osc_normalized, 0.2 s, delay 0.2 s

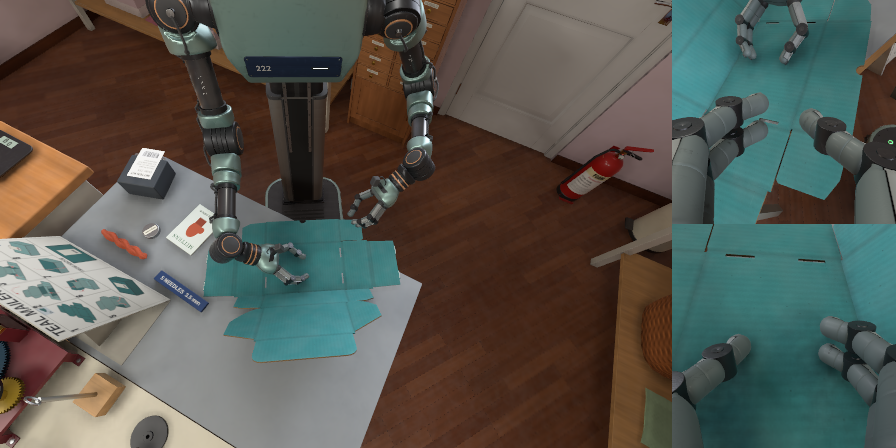R 495 -10 21, 8 82 -56, 99 -1 14, 51, tips 0 -34 144, 12 34 146, -12 35 147. L 383 156 115, 39 -75 -54, -92 -28 -27, 23, tips 0 21 146, 12 -20 147, -12 -20 147. Base. Camera 788 11 914, -43 10 -90, 9 99 7

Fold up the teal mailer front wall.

[0.003, 0.000, -0.002, 0.000, 0.000, 0.000, 0.16, 0.000, 0.000, 0.000, 0.000, 0.000, 0.000, 0.000, 0.000, 0.000, -0.141, -0.235, -0.111, 0.112, -0.284, -0.123, 0.57, 0.000, 0.016, 0.000, 0.000, -0.010, 0.000, 0.000, -0.010, 0.000, 0.000, 0.000, 0.000]
